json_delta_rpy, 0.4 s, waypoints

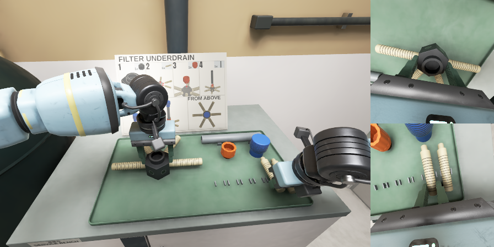R 450 -284 32, 36 -2 -93, -1 -100 1, 21. L 551 40 55, 0 0 -100, 2 100 0, 68. Base. Head -6 37. Camera 213 -9 430, 80 -8 -60, -10 -100 0

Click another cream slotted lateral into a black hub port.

{"right": {"position": {"x": -8.6, "y": 50.3, "z": 41.3}, "rotation": {"roll": 0.0, "pitch": -0.1, "yaw": 6.2}, "grip": 0.11}, "left": {"position": {"x": 0.2, "y": 0.3, "z": -0.2}, "rotation": {"roll": 0.2, "pitch": -0.1, "yaw": 0.1}, "grip": 0.51}}
